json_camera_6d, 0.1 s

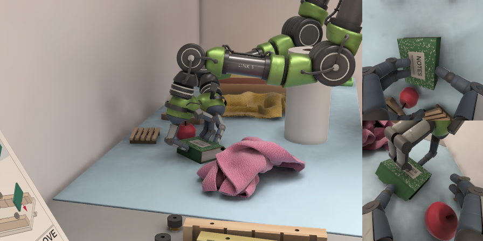R 38 30 1458, -41 66 -63, -89 -43 14, 112, tips 0 -67 145, 12 63 147, -12 63 147. L 41 64 1394, 33 84 43, -82 48 -30, 43, tips 0 31 130, 12 -29 131, -12 -29 130. Base. Camera 504, -1 -96 -29
{"right": {"position": [0.038, 0.030, 1.458], "rotation": [0.181, -0.618, -0.765, -0.893, -0.430, 0.136], "gripper": 0.112, "thumb": [0.000, -0.067, 0.145], "index": [0.012, 0.063, 0.147], "middle": [-0.012, 0.063, 0.147]}, "left": {"position": [0.041, 0.064, 1.394], "rotation": [0.463, 0.258, -0.848, -0.824, 0.479, -0.303], "gripper": 0.043, "thumb": [0.000, 0.031, 0.130], "index": [0.012, -0.029, 0.131], "middle": [-0.012, -0.029, 0.130]}, "base": [0.000, 0.000, 0.000]}

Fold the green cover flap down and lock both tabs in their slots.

{"right": {"position": [0.031, 0.039, 1.455], "rotation": [0.186, -0.612, -0.768, -0.889, -0.439, 0.134], "gripper": 0.113, "thumb": [0.000, -0.067, 0.145], "index": [0.012, 0.063, 0.147], "middle": [-0.012, 0.063, 0.147]}, "left": {"position": [0.044, 0.065, 1.397], "rotation": [0.462, 0.257, -0.849, -0.822, 0.483, -0.301], "gripper": 0.043, "thumb": [0.000, 0.030, 0.130], "index": [0.012, -0.030, 0.131], "middle": [-0.012, -0.029, 0.130]}, "base": [0.000, 0.000, 0.000]}
